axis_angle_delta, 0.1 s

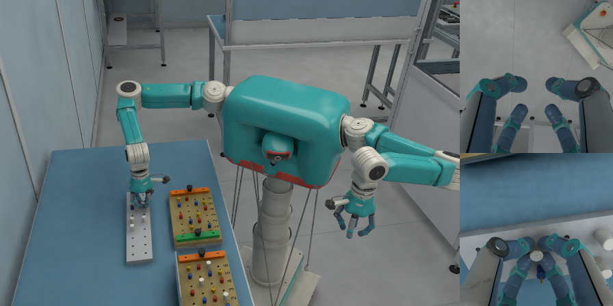R 428 -351 40, -1 0 -100, 96 -28 -1, 10, tips 0 -12 123, 12 0 124, 0 12 123, -12 0 123. L 418 353 243, 1 0 -100, 0 -100 0, 32, tips 0 22 123, 22 0 123, 0 -23 124, -23 0 123. Base. Camera 1323 415 1045, -74 -36 -56, -46 89 4

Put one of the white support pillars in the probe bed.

right position: -0.1 0.1 1.8; gripper: 0.0; thumb: 0.0 0.4 -0.2; index: -0.6 0.0 -0.3; middle: 0.0 -0.5 -0.2; ring: 0.5 0.0 -0.2
left position: 0.0 0.0 0.0; gripper: 3.2; thumb: 0.0 0.0 0.0; index: 0.0 0.0 0.0; middle: 0.0 0.0 0.0; ring: 0.0 0.0 0.0
base: 0.0 0.0 0.0
